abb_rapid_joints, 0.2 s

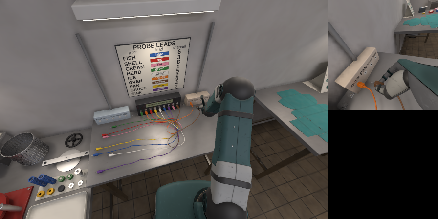R joints 12 48 105 -18 79, 693 -97 928, 59 48 -65, 35 -88 -33, 0, tips 18 37 123, 17 58 124, 6 45 62. Torso joints 710. Base. Head 0 48. Camera 19 172 1661, 67 -1 -74, -1 -100 0
MoveAbsJ [11.9,48.3,105.1,-17.6,79.4], vmax, fine, tool0;
g_MoveTo 0.0;
Set_thumb [17.5,37.1,122.9];
Set_index [16.6,58.5,124.1];
Set_middle [6.4,44.9,62.0];
Set_torso [710.4];
Set_base [0.0,0.0,0.0];
Set_head [-0.5,48.1];

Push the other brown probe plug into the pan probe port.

MoveAbsJ [13.1,54.4,96.8,-15.4,79.8], vmax, fine, tool0;
Set_thumb [21.0,64.0,109.9];
Set_index [21.1,31.3,110.6];
Set_middle [6.4,44.7,62.5];
Set_head [-0.5,48.0];
